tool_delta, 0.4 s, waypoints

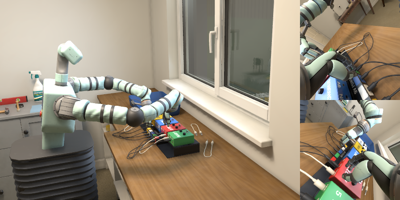R 63 659 1721, -1 100 0, -29 -1 96, 18, tips 13 24 105, 20 55 105, 5 55 105. L -49 706 1832, 1 100 0, -28 0 96, 5, tips 13 -30 105, 20 -47 106, 7 -48 105. Base. Camera 804, -2 29 96, 100 5 0

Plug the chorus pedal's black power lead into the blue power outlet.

R496497500501500501499t500500500m500500500 L481499512500499500495t502480492i498510496m499510495 B500500500
